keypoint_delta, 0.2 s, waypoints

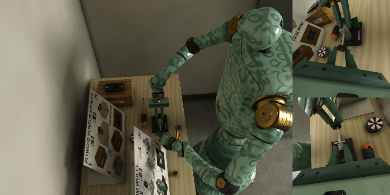R 9 1350 822, 3 76 -64, -100 0 -4, 17. L 13 1354 726, -48 55 69, 76 64 2, 26. Base. Camera 1415, -4 81 58, 100 5 0

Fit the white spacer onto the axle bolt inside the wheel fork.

R501500500482500499515500500 L504502502478482498517516499 B500500499
